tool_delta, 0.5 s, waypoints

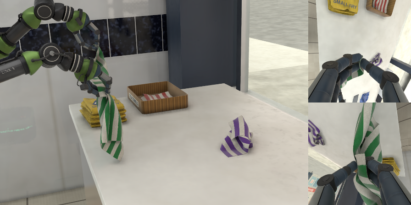R -197 372 1327, 35 79 50, -93 31 16, 0, tips 0 -12 146, 12 2 147, -12 4 146. L -246 243 1530, 46 87 18, 81 -49 33, 0, tips 0 7 146, 12 -4 145, -12 -5 148. Base. Camera 644, -2 30 95, 100 5 0

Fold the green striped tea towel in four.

R460498570492480518500t500526487i500479489m500483491 L501537510506496500500t500487494i500507497m500512494 B500500500
